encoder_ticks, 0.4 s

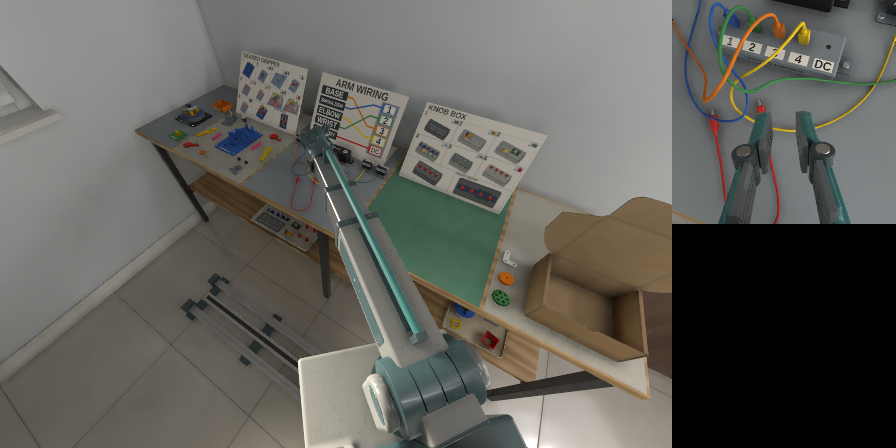R joints -9 94 88 100 -15 -64 -142, 809 63 919, 52 -15 -84, -41 -91 -9, 20. Torso joints 579. Base. Camera 29 156 1561, 60 -11 -79, -19 -98 0
1949,3113,88,100,1878,1321,427,20,579,0,0,2048

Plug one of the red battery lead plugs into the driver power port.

1874,3028,54,66,1637,1541,589,20,579,0,0,2048
